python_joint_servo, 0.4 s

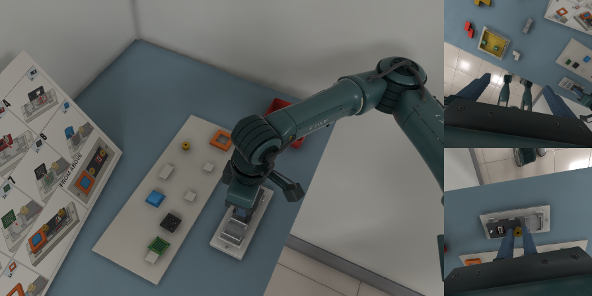R joints 80 68 -79 114 -92 93 -126, 406 -310 65, 0 0 -100, 16 99 1, 18. L joints 135 11 -119 61 -44 97 -139, 507 88 328, 0 0 -100, 0 -100 0, 110. Torso joints 380. Base. Camera 393 62 739, 10 -59 -80, -98 -22 4
right.servo_j([1.401, 1.194, -1.378, 1.994, -1.612, 1.622, -2.191])
right.gripper.move(0.018)
left.servo_j([2.348, 0.199, -2.084, 1.071, -0.769, 1.699, -2.420])
left.gripper.move(0.110)
torso.move(0.380)
base.move(0.000, 0.000, 0.000)

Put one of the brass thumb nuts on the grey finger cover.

right.servo_j([1.396, 1.192, -1.379, 1.986, -1.610, 1.619, -2.199])
right.gripper.move(0.000)
